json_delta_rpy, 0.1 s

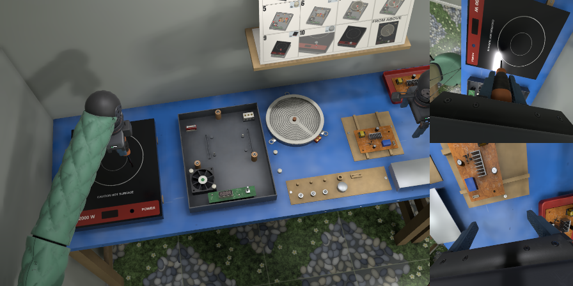R 692 -447 75, 1 -1 -100, 99 -12 1, 106. L 771 467 247, 0 0 -100, 99 -12 0, 29. Base. Camera 105 317 1415, 46 -8 -89, -26 -96 -5

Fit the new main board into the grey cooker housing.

{"right": {"position": {"x": -2.3, "y": 22.4, "z": -0.4}}, "left": {"position": {"x": 0.4, "y": 0.2, "z": -0.4}, "grip": 0.00}}
